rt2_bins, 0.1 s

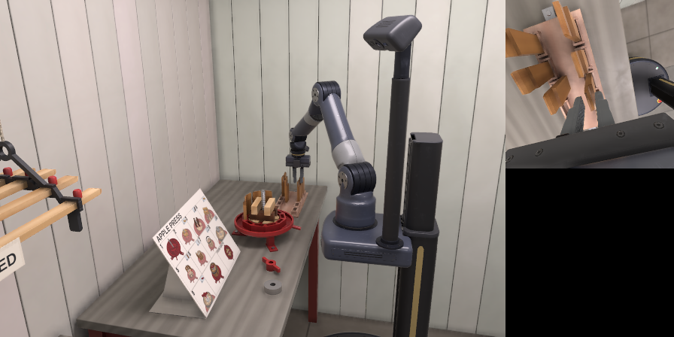R 343 -411 127, 0 0 -100, -100 1 0, 20. Base. Camera 20 1513 817, 26 -92 -31, -96 -26 -3

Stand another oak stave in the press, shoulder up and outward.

0 128 128 125 128 128 128 209 128 128 128
